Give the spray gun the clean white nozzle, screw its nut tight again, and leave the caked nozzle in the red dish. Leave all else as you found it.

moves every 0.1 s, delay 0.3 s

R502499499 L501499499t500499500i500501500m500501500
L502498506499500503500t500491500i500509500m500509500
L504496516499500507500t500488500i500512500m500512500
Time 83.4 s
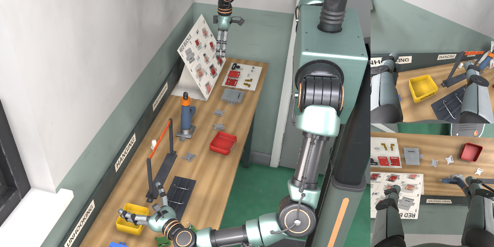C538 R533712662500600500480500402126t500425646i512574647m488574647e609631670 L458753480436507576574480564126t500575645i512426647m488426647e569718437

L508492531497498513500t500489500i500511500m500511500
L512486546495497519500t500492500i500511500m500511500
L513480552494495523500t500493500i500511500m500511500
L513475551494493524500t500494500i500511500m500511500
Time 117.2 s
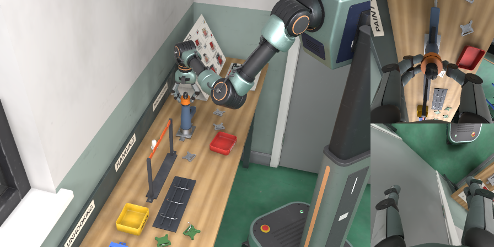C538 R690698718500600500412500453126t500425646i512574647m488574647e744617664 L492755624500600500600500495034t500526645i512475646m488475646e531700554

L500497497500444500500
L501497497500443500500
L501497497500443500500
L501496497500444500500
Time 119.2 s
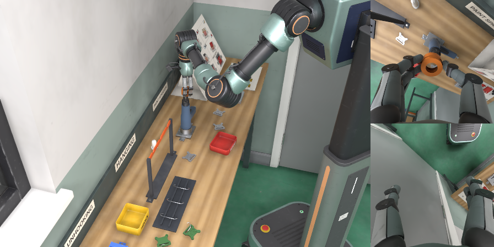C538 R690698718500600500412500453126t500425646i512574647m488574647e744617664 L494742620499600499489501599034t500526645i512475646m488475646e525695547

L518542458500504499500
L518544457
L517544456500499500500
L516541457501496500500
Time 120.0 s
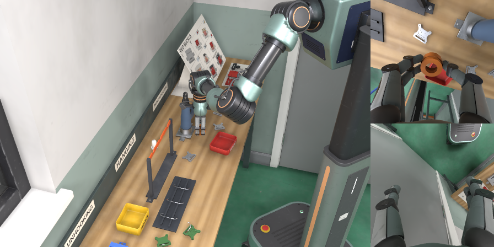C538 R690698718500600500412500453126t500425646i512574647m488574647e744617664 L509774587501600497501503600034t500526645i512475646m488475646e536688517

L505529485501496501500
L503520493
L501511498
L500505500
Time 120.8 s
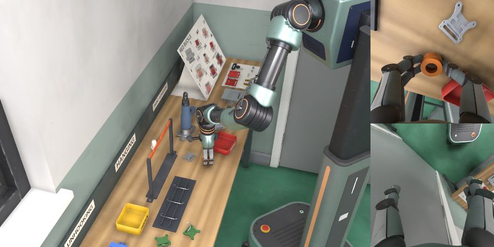C538 R690698718500600500412500453126t500425646i512574647m488574647e744617664 L514795574500600500491500600034t500526645i512475646m488475646e546693516

L500501499
L500503499
L500504499
L500504500
L500504499
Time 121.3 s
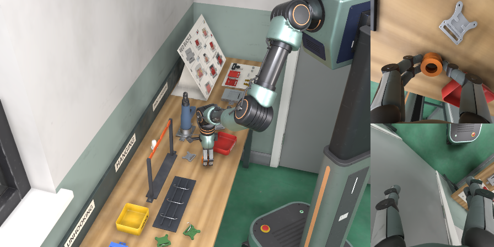C538 R690698718500600500412500453126t500425646i512574647m488574647e744617664 L514796573500600500491500600034t500526645i512475646m488475646e547694516

L500499499
hold
hold
hold
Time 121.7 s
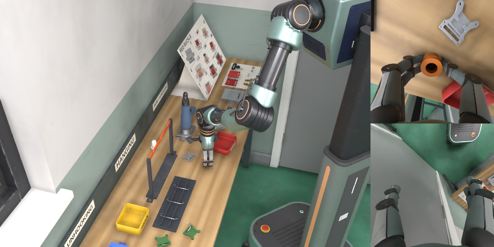C538 R690698718500600500412500453126t500425646i512574647m488574647e744617664 L514797574500600500491500600034t500526645i512475646m488475646e547694517

hold
hold
L500500499501501500500t500486496i500511497m500511497
L500500499501502500500t500497499i500503499m500503499
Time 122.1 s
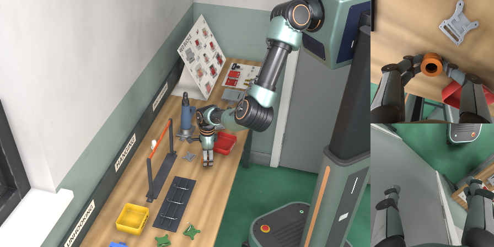C538 R690698718500600500412500453126t500425646i512574647m488574647e744617664 L514797574500600500491500600034t500526645i512475646m488475646e547694517

L500500499500503500500t500501500i500499500m500499500
L500499499500503500500t500502500i500498500m500498500
L500495499t500503500i500497500m500496500
L500489500t500505500i500495500m500494500
L499480504501502502500t500506500i500494500m500493500
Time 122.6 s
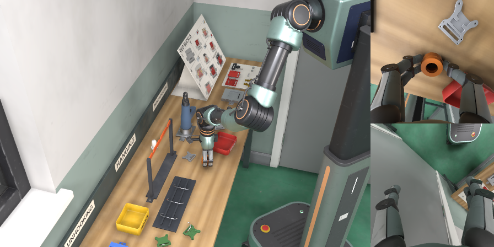C538 R690698718500600500412500453126t500425646i512574647m488574647e744617664 L514797574500600500494500600038t500529645i512474646m488474646e547694517

L497472508503503504500t500504500m500495500
L495465517505506507500
L493460525506510510500
L491458532507513513500
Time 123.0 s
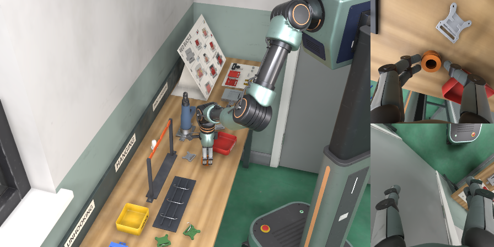C538 R690698718500600500412500453126t500425646i512574647m488574647e744617664 L513791575498600501497499600049t500534645i512468646m488468646e543689513

L489457537508516516500i500499500
L488457539508517518500i500499500
L488457540507518519500i500499501
L488458539505517519500
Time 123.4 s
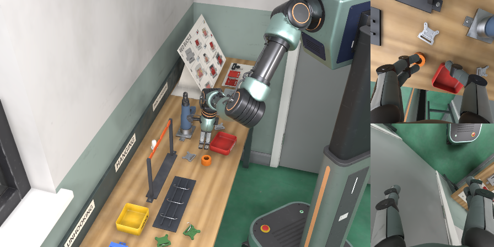C538 R690698718500600500412500453126t500425646i512574647m488574647e744617664 L510774587483598511513491599051t500535645i512467646m488466646e537682511

L489460538504516519500
L488463537504515519500
L488470534503513517500
L487483527502510513500
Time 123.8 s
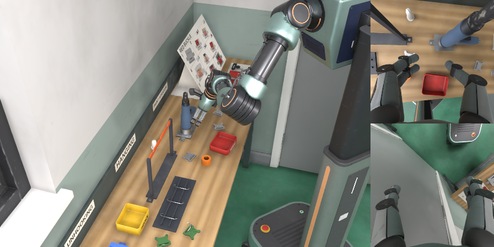C538 R690698718500600500412500453126t500425646i512574647m488574647e744617664 L504756604462589526540490591052t500535645i512466647m488466646e536684513

L487494522501507509500
L488505515501503505500
L489511510501501502500
L492511505
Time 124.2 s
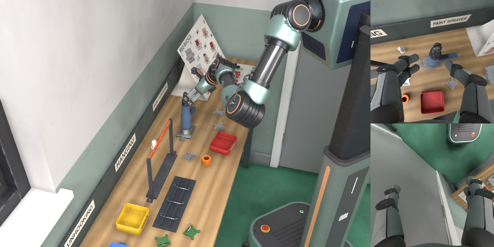C538 R690698718500600500412500453126t500425646i512574647m488574647e744617664 L498746618449578537557498582052t500535645i512466647m488466646e542693519

L495507502
L498503500
hold
hold
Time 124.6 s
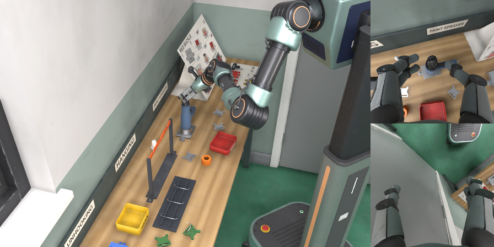C538 R690698718500600500412500453126t500425646i512574647m488574647e744617664 L494749622448576538559500581052t500535645i512466647m488466646e545698524

hold
L499500499499501500500t500492500i500509500m500508500
L499500499499501501500t500488500i500512500m500511500
L499500500500500500500t500488500i500512500m500511500
L500500499t500488500i500512500m500511500
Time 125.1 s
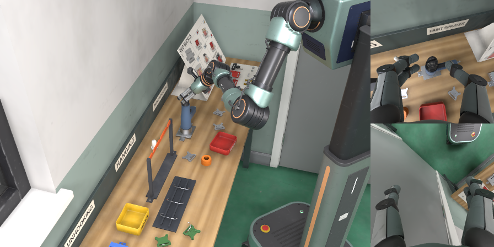C538 R690698718500600500412500453126t500425646i512574647m488574647e744617664 L493750623448576538559500581051t500535645i512466647m488466646e545698524

L500499499501499500500t500488500i500513500m500511500
Lt500495500i500506500m500510500
Lt500501500i500506499m500504500
Lt500498499i500502499m500499500
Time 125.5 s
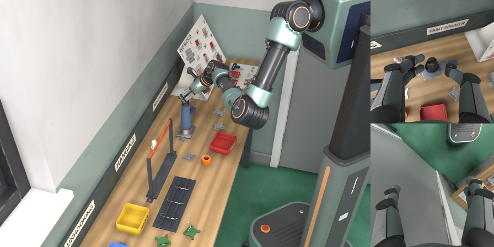C538 R690698718500600500412500453126t500425646i512574647m488574647e744617664 L493750623448576538559500581022t500520645i512481647m488480646e545698524

Lt500492497i500505498m500502499
Lt500486495i500507497m500506497
Lt500485494i500511496m500509496
Lm500509497
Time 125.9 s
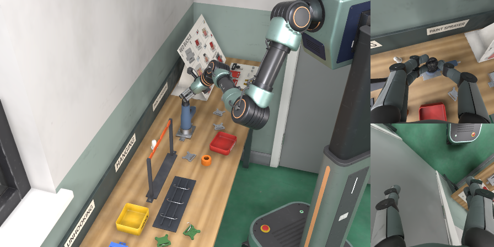C538 R690698718500600500412500453126t500425646i512574647m488574647e744617664 L493750623447576538558500581016t500518646i512485647m488484646e546698524

Lt500487495
L500499498
L500497498
L500494498
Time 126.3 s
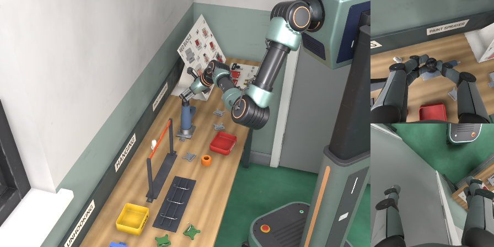C538 R690698718500600500412500453126t500425646i512574647m488574647e744617664 L493750623448576538558500581013t500515645i512486647m488485646e546698524

L501489498
L502486497
L508488493500500499500
L516494489
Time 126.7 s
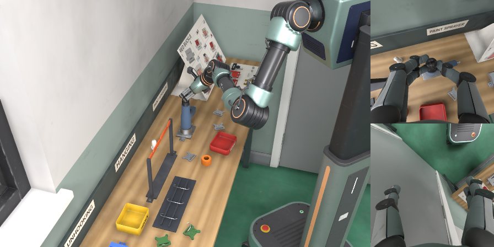C538 R690698718500600500412500453126t500425646i512574647m488574647e744617664 L493749623447576538558500581013t500516645i512486647m488486646e544697524

L527505484499500499500
L535515480
L540523477499500499500
L541529477499501499500
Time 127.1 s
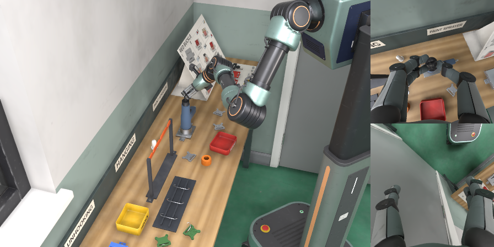C538 R690698718500600500412500453126t500425646i512574647m488574647e744617664 L498745620448577538558499581013t500515645i512486647m488485646e546695519

L538534478499501499500
L536538478
L535541479499500498500
L532541481
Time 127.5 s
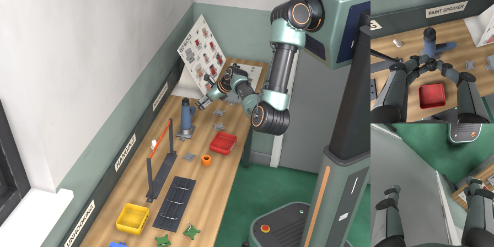C538 R690698718500600500412500453126t500425646i512574647m488574647e744617664 L515756611449578537559500581013t500515645i512486647m488485646e570698514

L527538484
L520531487
L513522491500500499500
L507514495
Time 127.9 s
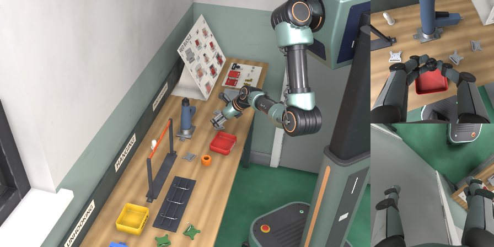C538 R690698718500600500412500453126t500425646i512574647m488574647e744617664 L529774603451579536559500581013t500515645i512486647m488485646e590698515

L502506498
hold
hold
hold
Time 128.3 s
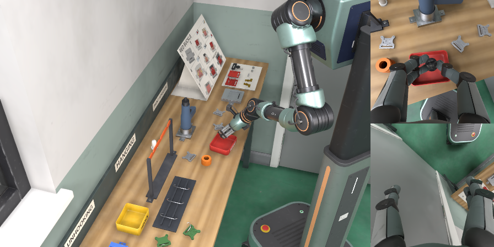C538 R690698718500600500412500453126t500425646i512574647m488574647e744617664 L534782600451580536559500581013t500515645i512486647m488485646e594698517

hold
hold
L499500499
hold
L499500499
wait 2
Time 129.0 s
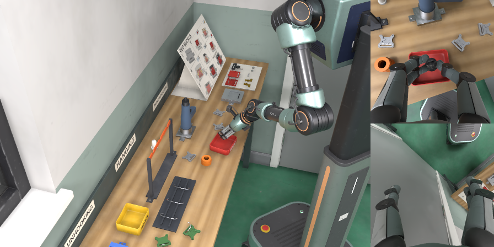C538 R690698718500600500412500453126t500425646i512574647m488574647e744617664 L534782600451580536559500581013t500515645i512486647m488485646e594698517

L499502499
L499506498
L500511497
L500515497
L500517498
L499517498
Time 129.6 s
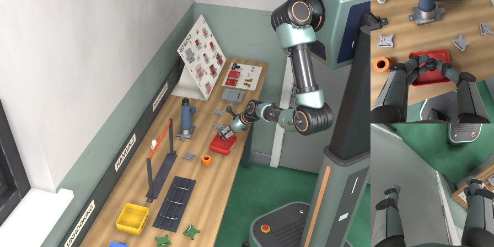C538 R690698718500600500412500453126t500425646i512574647m488574647e744617664 L534784600451580536559500581013t500515645i512486647m488485646e593699517

L499514498
L499509498
L500505499
L500503499
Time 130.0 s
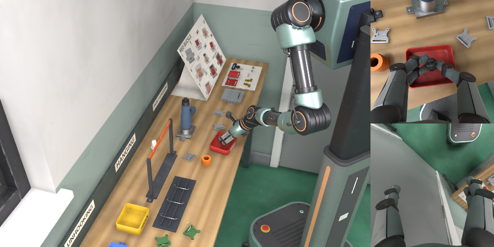C538 R690698718500600500412500453126t500425646i512574647m488574647e744617664 L534791599451580536559500581013t500515645i512486647m488485646e592700520

hold
hold
Lt500494498i500505498m500505498
L500500499500498500500t500501500i500501500m500501500
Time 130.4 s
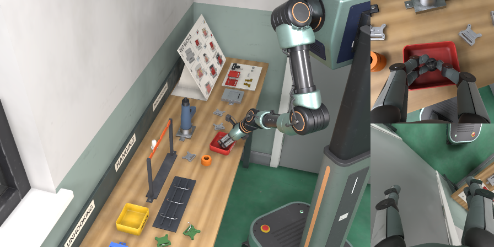C538 R690698718500600500412500453126t500425646i512574647m488574647e744617664 L534793599451580536559500581013t500515645i512486647m488485646e592701521

L500500499500497500500t500501500i500498500m500498500
L500499499500497500500t500502500i500497500m500497500
L499495499t500503500i500496500m500496500
L499489499500499500500t500508500i500491500m500491500
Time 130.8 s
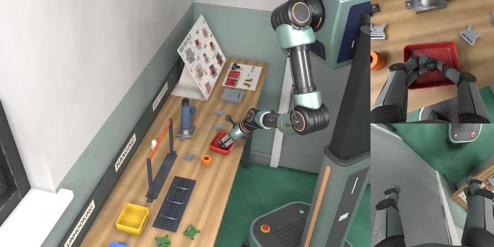C538 R690698718500600500412500453126t500425646i512574647m488574647e744617664 L534793599450580535557500582015t500517646i512485647m488485646e593701521

L497481498500499499500
L493474498500498497500
L482471497498494494500
L471473495497489491500t500501500
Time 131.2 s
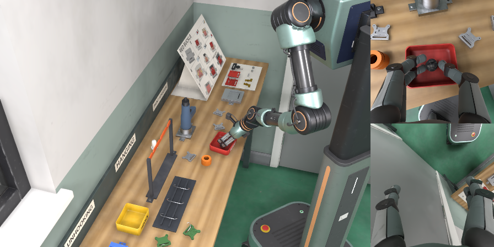C538 R690698718500600500412500453126t500425646i512574647m488574647e744617664 L534789599450580533555500583029t500524646i512477647m488477646e594700519

L457479495496483487500
L448487494496478484500
L441492498495473485500
L437495502494471486500
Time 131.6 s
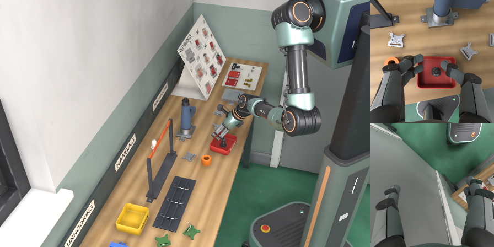C538 R691698718500600500412500453126t500425646i512574647m488574647e744617664 L523778597457587523542496591034t500526646i512475647m488475646e576699515

L438495509496473489500
L442494514497477492500
L445496518498480494500
L444498519499484496500
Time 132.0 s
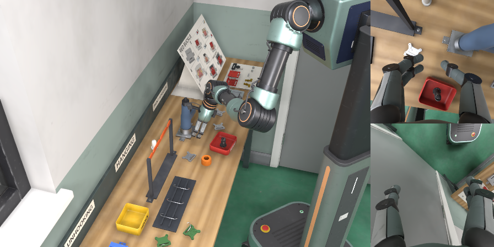C538 R690698718500600500412500453126t500425646i512574647m488574647e744617664 L497776597470595503503498600034t500526646i512475647m488475646e545699525

L446503512499489499500
L450508502500493501500
L457513493500497503500
L466514487
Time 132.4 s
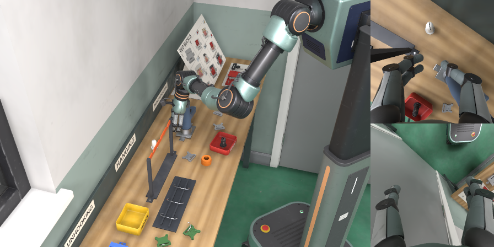C538 R690698718500600500412500453126t500425646i512574647m488574647e744617664 L474776604477597494479501598034t500526646i512475647m488475646e533700545

L479512487500501503500
L488508490
L496504495
hold
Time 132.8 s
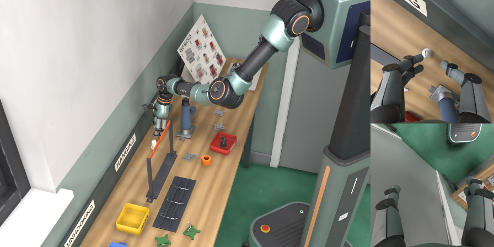C538 R690698718500600500412500453126t500425646i512574647m488574647e744617664 L458781600475597493476500597034t500526646i512475647m488475646e528698552

hold
hold
hold
hold
L502499499
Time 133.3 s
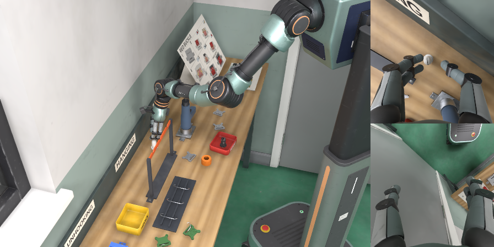C538 R690698718500600500412500453126t500425646i512574647m488574647e744617664 L457783599474596494476500597034t500526646i512475647m488475646e528698553

hold
hold
hold
L501496498
L502495497
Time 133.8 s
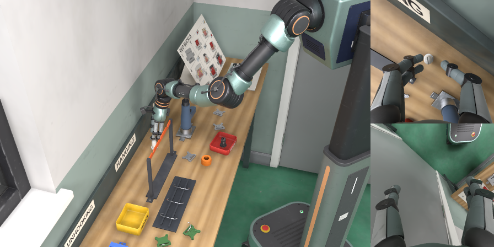C538 R690698718500600500412500453126t500425646i512574647m488574647e744617664 L458782599474596494476500597034t500526646i512475647m488475646e528698552

L502499495
L502506493
L502515494
L502522496
L501522498
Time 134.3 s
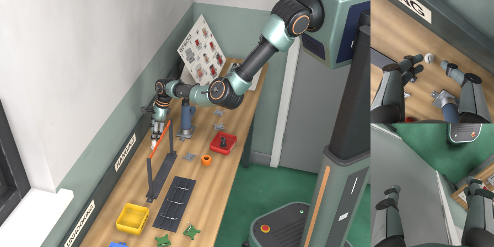C538 R690698718500600500412500453126t500425646i512574647m488574647e744617664 L458782598473596494476500597034t500526646i512475647m488475646e528698550

L500518499500500501500
L501513499
L500507499
L500503499
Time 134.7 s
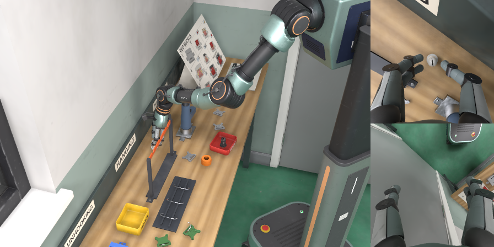C538 R690698718500600500412500453126t500425646i512574647m488574647e744617664 L459791597474596494476500597034t500526646i512475647m488475646e530700556

hold
hold
hold
L500499499500501500500t500491500i500509500m500507501
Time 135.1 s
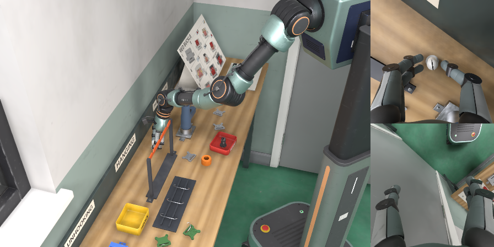C538 R690698718500600500412500453126t500425646i512574647m488574647e744617664 L459794597473596494476500597034t500526646i512475647m488475646e530700557

L499499499t500488500i500513500m500511501
Lt500488500i500512500m500512500
L500499499500499500500t500497499i500503499m500503499
L500499499t500494497i500505497m500504498
Lt500490495i500508496m500506497
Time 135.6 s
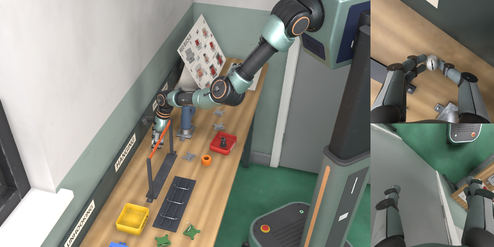C538 R690698718500600500412500453126t500425646i512574647m488574647e744617664 L458794597473596494477500597015t500516646i512484647m488484647e530700558

Lt500489496i500509497m500507498
Li500509497m500507498
hold
L501498499
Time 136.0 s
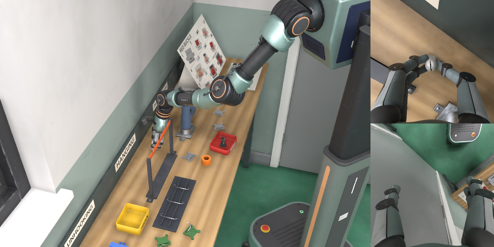C538 R690698718500600500412500453126t500425646i512574647m488574647e744617664 L458794597473596493476500597012t500514644i512485646m488485646e530700558

L501495499i500510497
L500490499
L501482501500501500500
L503475503500502500500
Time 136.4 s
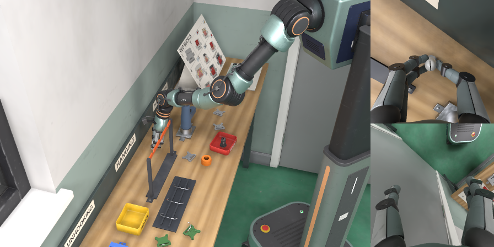C538 R690698718500600500412500453126t500425646i512574647m488574647e744617664 L458793597473596493476500597012t500514645i512485646m488485646e530700557

L507466508499505499500
L512459513499509499500
L517454517498514499500t500489495
L522453520498518498500i500510496m500507497
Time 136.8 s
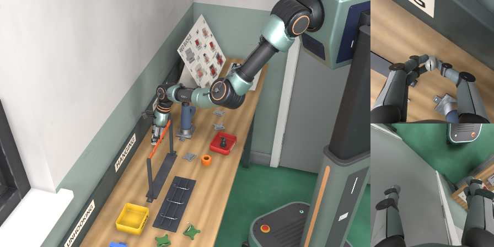C538 R690698718500600500412500453126t500425646i512574647m488574647e744617664 L460783599473596494480501598012t500514645i512485647m488485646e529699551

L526454521499520498500
L528454521499522498500
L531457520499523498500
L534459521500525499500
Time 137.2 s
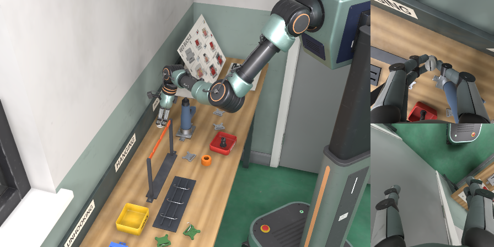C538 R690698718500600500412500453126t500425646i512574647m488574647e744617664 L468764607474596498504503600011t500514645i512485646m488486646e527695543

L536467521501525499500
L536475521502524499500
L531486517502519499500
L523495513502514499500
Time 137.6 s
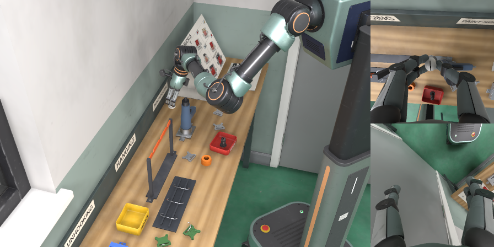C538 R690698718500600500412500453126t500425646i512574647m488574647e744617664 L482748617475597507538503592011t500514645i512485646m488486646e526693539

L513500507502508499500
L506502503
L501502500500501499500
hold
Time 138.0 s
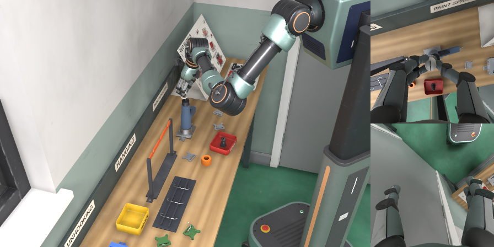C538 R690698718500600500412500453126t500425646i512574647m488574647e744617664 L493744623479597514558501582011t500514645i512485646m488486646e529696539

hold
hold
hold
L500500500
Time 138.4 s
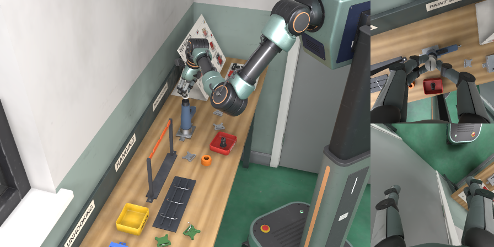C538 R690698718500600500412500453126t500425646i512574647m488574647e744617664 L493745624480597514559500581011t500514645i512485646m488486646e530696540

L500502500501500501500
L500503500
L501504499
L501504499
L500505498
L500504498
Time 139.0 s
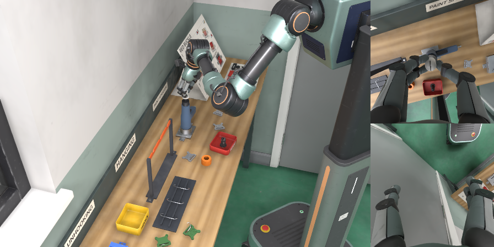C538 R690698718500600500412500453126t500425646i512574647m488574647e744617664 L493746624479597515559500581011t500514645i512485646m488486646e531697540

L500504499
L500504499
L500504499
L500504499
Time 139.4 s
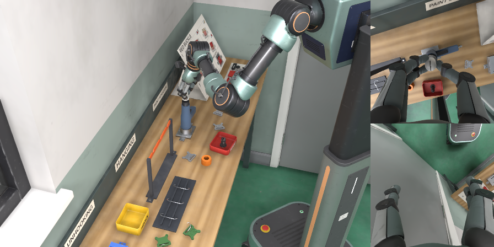C538 R690698718500600500412500453126t500425646i512574647m488574647e744617664 L493748624479597515559500581011t500514645i512485646m488486646e532698540

L500503499
hold
hold
L500500499500501500500t500495498i500505498m500503499
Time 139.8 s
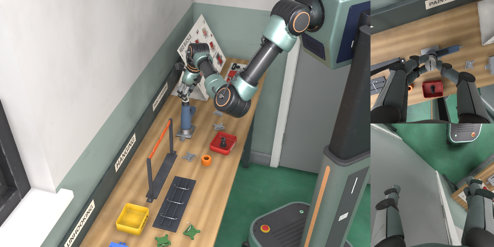C538 R690698718500600500412500453126t500425646i512574647m488574647e744617664 L493750624479597515559500581011t500514645i512485646m488486646e533699540

L500500499500502500500t500499500i500501500m500500501
L500500499500503500500t500501500i500499500m500499500
L500500498500503500500t500503500i500497500m500497500
L501497498t500504500i500496500m500496500
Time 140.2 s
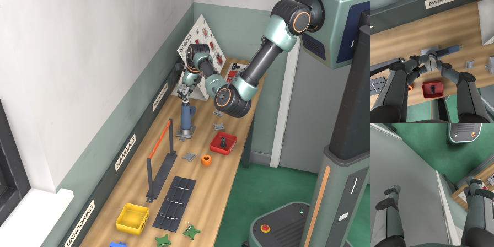C538 R690698718500600500412500453126t500425646i512574647m488574647e744617664 L493750624479597515559500581012t500514645i512485646m488485646e533699540

L502492498t500509500i500492500m500491500
L503486497t500516500i500485500m500484500
L505481494t500517500i500484500m500484500
L507483488499500499500
